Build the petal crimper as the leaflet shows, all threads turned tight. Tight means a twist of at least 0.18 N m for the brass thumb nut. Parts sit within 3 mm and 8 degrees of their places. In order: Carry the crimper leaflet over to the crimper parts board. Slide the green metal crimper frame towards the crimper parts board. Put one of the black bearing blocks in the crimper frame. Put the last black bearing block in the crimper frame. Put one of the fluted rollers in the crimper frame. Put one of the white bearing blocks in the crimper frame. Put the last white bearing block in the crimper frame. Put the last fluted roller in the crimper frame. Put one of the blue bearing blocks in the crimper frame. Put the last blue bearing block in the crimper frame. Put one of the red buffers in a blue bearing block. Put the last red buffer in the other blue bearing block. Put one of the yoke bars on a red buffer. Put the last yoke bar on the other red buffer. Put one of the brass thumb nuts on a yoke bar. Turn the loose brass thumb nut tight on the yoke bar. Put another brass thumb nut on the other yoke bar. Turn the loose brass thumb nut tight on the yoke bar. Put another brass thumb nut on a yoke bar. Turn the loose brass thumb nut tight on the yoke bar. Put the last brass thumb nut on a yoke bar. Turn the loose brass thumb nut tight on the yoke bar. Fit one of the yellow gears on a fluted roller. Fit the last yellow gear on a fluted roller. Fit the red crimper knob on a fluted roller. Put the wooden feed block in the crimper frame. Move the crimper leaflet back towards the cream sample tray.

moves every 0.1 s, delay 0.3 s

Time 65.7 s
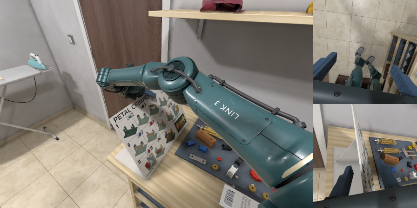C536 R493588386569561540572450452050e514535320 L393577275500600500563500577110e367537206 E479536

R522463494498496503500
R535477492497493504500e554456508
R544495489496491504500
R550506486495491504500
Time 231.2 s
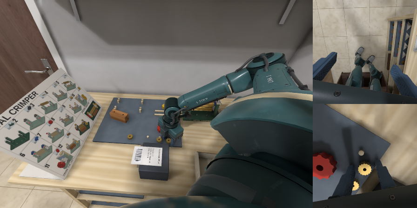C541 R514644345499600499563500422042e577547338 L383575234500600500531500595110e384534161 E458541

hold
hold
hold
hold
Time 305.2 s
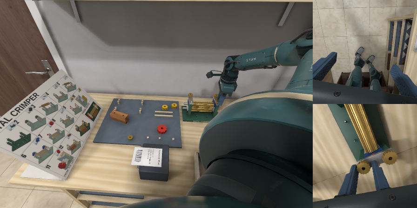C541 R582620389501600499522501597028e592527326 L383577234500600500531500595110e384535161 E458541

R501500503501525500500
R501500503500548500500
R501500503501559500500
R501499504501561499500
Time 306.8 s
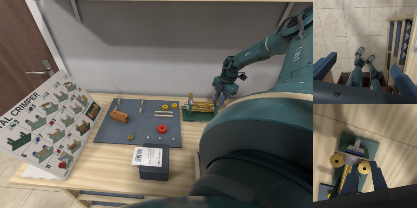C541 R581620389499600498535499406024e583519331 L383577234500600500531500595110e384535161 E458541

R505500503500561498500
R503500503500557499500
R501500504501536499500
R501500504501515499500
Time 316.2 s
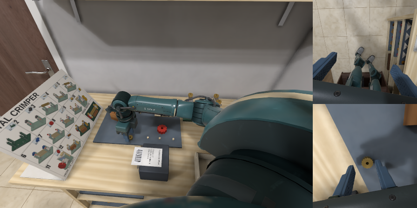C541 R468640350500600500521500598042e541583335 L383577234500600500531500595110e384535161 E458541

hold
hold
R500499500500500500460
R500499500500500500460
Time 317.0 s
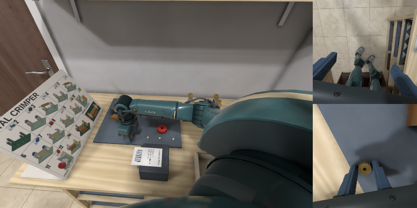C541 R468645351499600500521500598027e541585334 L383577234500600500531500595110e384535161 E458541

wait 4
R500501500
hold
hold
R502488501500499500500
R508476504500495500500
R524473513500485500500
R541478520499475500500
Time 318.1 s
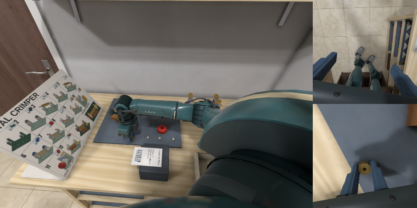C541 R468645351499600500521500598024e541585334 L383577234500600500531500595110e384535161 E458541

R549480525499470500500
R551480526500468500500
R551480525500468500500
R551480525500467500500
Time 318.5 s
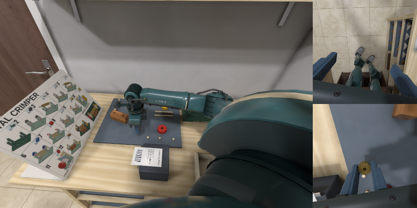C541 R480634357499600499494500600024e551578337 L383577234500600500531500595110e384535161 E458541

R552480525500467500500
R552480525500467500500
R551480525500468500500
R551481526500468500500
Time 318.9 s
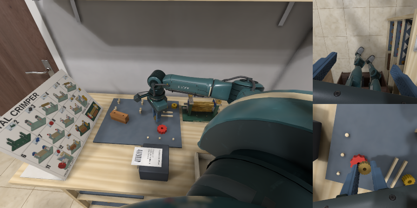C541 R503626368500600499448500586024e569566337 L383577234500600500531500595110e384535161 E458541

R552481526500467500500
R551481525500467500500
R548482523500469499500
R542485520500472499500
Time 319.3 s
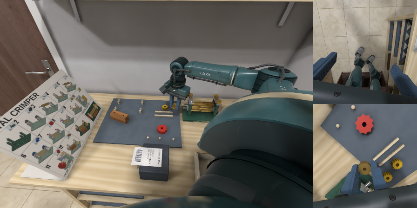C541 R525618380500600499415500552024e582555334 L383577234500600500531500595110e384535161 E458541

R530494515500480500500
R518503509500489500500
R508505504
hold
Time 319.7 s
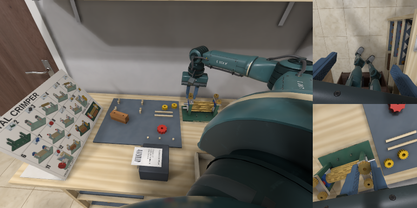C541 R544611389501600499401501512024e588547330 L383577234500600500531500595110e384535160 E458541

hold
R500500500500499500500
R500500500
hold
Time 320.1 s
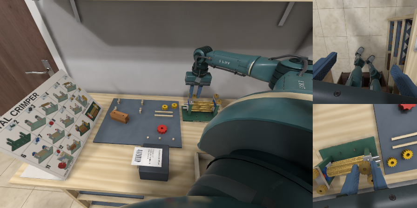C541 R547612391501600499400501506024e589547330 L383577234500600500531500595110e384535160 E458541

R499500500500499500500
R499501500500493500500
R498503501501486500500
R498504502501482500500
R498503501500481500500
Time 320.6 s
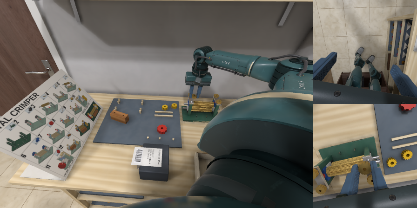C541 R547612391501600499400501505024e589547330 L383577234500600500531500595110e384535161 E458541

R498503501500482500500
R498504501500483500500
R498509501500488500500
R499513501500494500500
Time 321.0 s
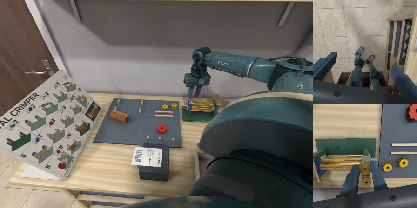C541 R547613391501600499402501481024e588548330 L383577234500600500531500595110e384535161 E458541

R500512500
R500508500
R500504500
hold
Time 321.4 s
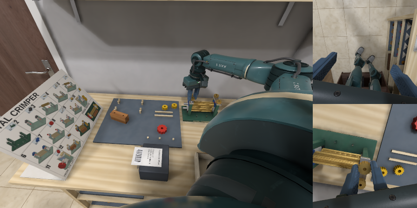C541 R546617392501600499407501463024e587549331 L383577234500600500531500595110e384535161 E458541

hold
R500502500500525500500
R500502500500549500500
R500502500500559500500
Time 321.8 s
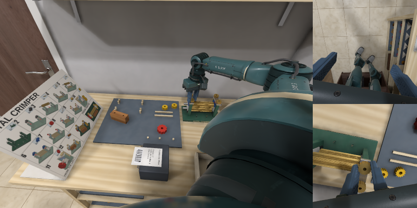C541 R546619392501600499407501463024e587550331 L383577234500600500531500595110e384535161 E458541

R500502500500560500500
R500502500500561500500
R500502500500561500500
R500502500500561500500
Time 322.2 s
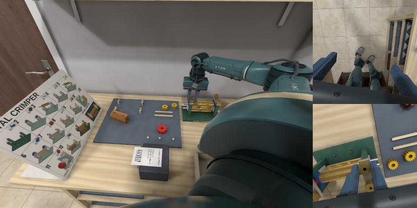C541 R546619392501600499402501518024e587550331 L383577234500600500531500595110e384535161 E458541

R500502500500561500500
R500502500500561499500
R499502500500560499500
R499502501500560500500
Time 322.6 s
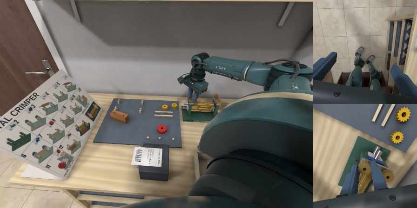C541 R546619392500600499452501588024e587550331 L383577234500600500531500595110e384535161 E458541

R499502501500561500500
R499502501500561500500
R499502501500560500500
R500502501500561500500
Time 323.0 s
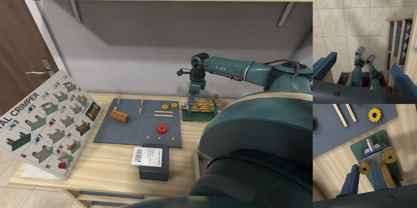C541 R546619391501600500527500596024e587550331 L383577234500600500531500595110e384535161 E458541

R500502501500561500500
R500502501500561500500
R500502501500561500500
R500502501500561500500
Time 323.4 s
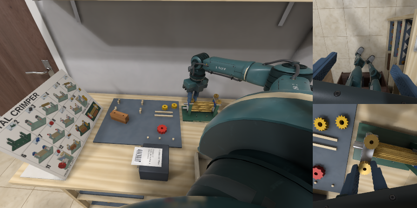C541 R546619391500600500596500529024e587550331 L383577234500600500531500595110e384535161 E458541

R500502501500560500500
R500502501500561500500
R500502501500561500500
R500502501500561500500
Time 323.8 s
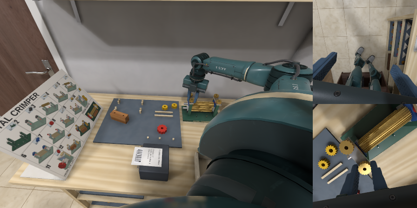C541 R546619391500600500583500444024e587550331 L383577234500600500531500595110e384535161 E458541

R500502501500560500500
R501502501500560500500
R501502501499557500500
R501502501499536500500
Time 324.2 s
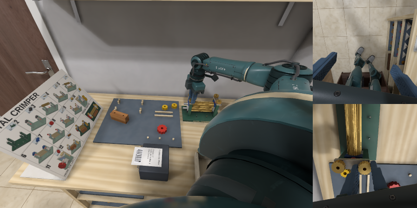C541 R546619391500600500519500402024e587551331 L383577234500600500531500595110e384535161 E458541

R500502500500514500500
hold
hold
R500502500500491500510
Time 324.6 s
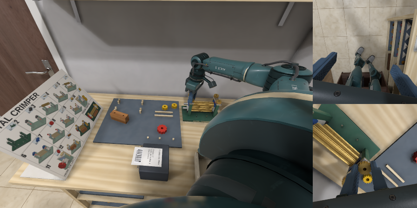C541 R546619392500600500442500419024e587551331 L383577234500600500531500595110e384535161 E458541

R500502500500479500509
R500502500500462500500
R500500500500448500500
R500499500500442500500
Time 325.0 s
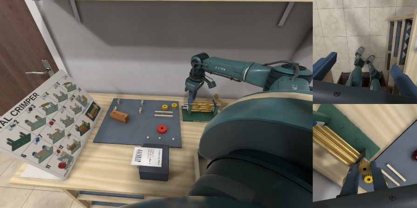C541 R546619392500600500442500419025e587551331 L383577234500600500531500595110e384535161 E458541

R500499500500441500500
R500500500500440500500
R500500500500440500500
R500500500500440500500e499496502
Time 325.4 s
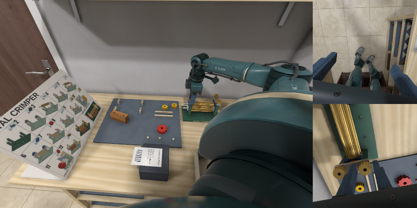C541 R546620391500600500496500400033e587551330 L383577234500600500531500595110e384535161 E458541

R500500500500440500500
R500499500500440500500
R500500500500440500500
R500500500500441501500
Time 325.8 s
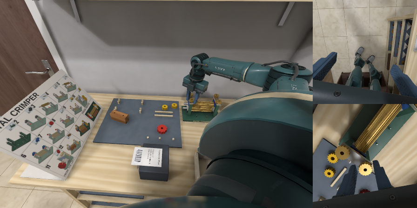C541 R546620391501600499582499442033e587550331 L383577234500600500531500595110e384535161 E458541

R500500500500441501500
R500500500500440500500
R500500500500440500500
R500500500500440500500
